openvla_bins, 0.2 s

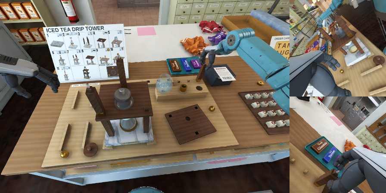R 325 -171 692, 0 63 78, -11 -77 63, 39, tips 15 20 124, 24 74 126, 7 74 125. L -340 -18 420, 0 63 78, -93 28 -22, 66, tips 15 -6 124, 24 -87 125, 6 -87 125. Base. Camera 1318, 0 -63 -78

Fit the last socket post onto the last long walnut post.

128 133 135 128 128 128 103 128 128 128 128 128 128 128 128 128 128 128 128 128 128 128 176 128 128 128 128 128 128 128 128 128 128 128 128
